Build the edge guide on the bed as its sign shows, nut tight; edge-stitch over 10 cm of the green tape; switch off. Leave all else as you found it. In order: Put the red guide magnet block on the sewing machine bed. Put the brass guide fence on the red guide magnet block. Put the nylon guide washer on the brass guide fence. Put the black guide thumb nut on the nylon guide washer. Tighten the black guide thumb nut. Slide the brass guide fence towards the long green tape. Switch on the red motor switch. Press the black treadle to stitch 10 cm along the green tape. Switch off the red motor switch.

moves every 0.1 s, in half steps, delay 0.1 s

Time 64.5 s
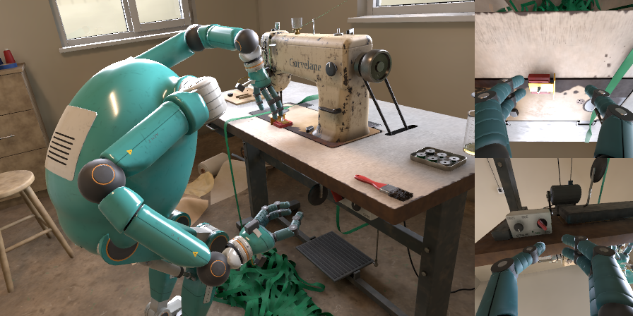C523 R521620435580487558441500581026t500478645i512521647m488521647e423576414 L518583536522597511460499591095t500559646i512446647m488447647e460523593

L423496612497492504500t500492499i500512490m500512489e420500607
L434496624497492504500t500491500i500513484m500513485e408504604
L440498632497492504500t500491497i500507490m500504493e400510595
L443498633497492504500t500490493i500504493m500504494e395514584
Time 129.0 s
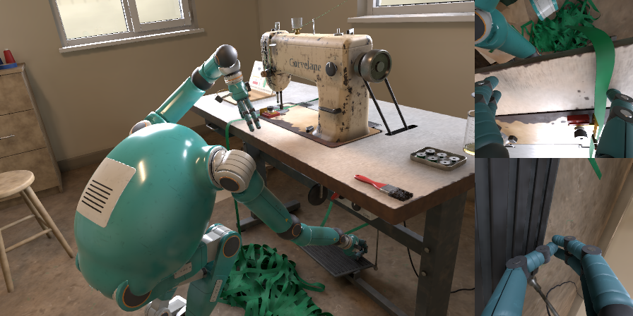C523 R610766571559571539547430554000t500498644i512505646m488506646e526682512 L500594543522598500479505598126t500589636i512412638m488412638e460564608

hold
hold
hold
hold
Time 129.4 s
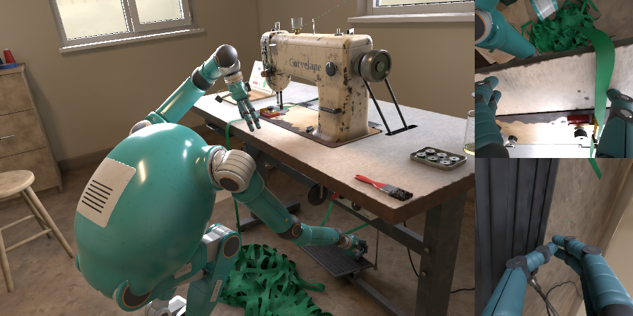C523 R610766571559571540547430554000t500498644i512505646m488506646e526682512 L500594543522598500479505598126t500589636i512412638m488412638e460564608

hold
hold
hold
hold
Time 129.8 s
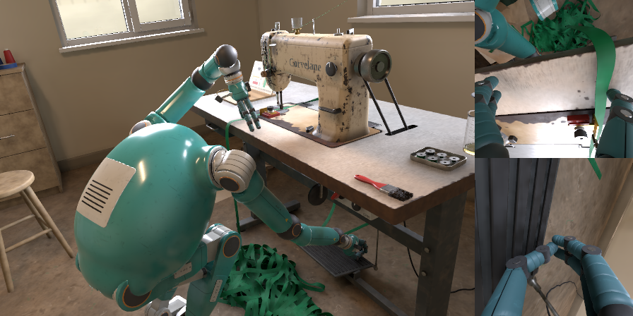C523 R610766571559571540547430554000t500498644i512505646m488506646e526682512 L500594543522598500479505598126t500589636i512412638m488412638e460564608

hold
hold
hold
hold
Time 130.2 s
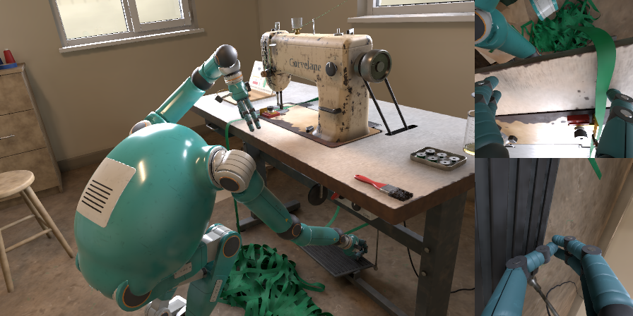C523 R610766571559570539547430554000t500498644i512505646m488506646e526682512 L500594543522598500479505598126t500589636i512412638m488412638e460564608

hold
hold
hold
hold
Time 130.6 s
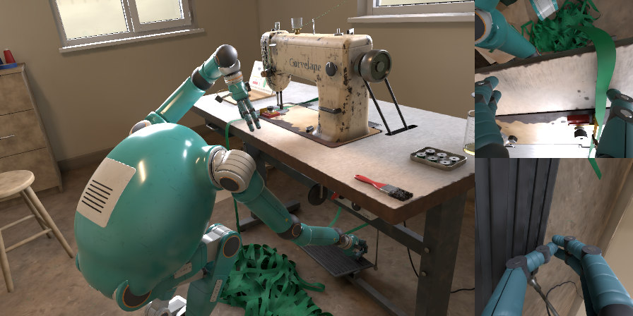C523 R610766571559570539547430554000t500498644i512505646m488506646e526682512 L500594543522598500479505598126t500589636i512412638m488412638e460564608

hold
hold
hold
R489522492
